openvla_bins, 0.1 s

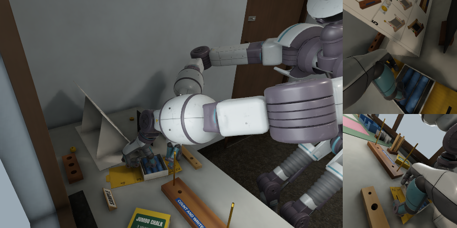R 14 204 882, -9 96 28, -34 23 -91, 39, tips 24 16 144, 23 98 145, 8 54 93. L -124 223 870, 19 89 41, 96 -8 -25, 25, tips 24 -27 133, 25 -89 135, 8 -54 93. Base. Camera 1400, 2 -89 -46

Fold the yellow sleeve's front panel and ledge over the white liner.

126 123 125 126 124 132 82 128 128 128 128 128 128 128 128 128 128 128 128 128 128 128 55 129 128 129 128 128 128 128 128 128 128 128 128
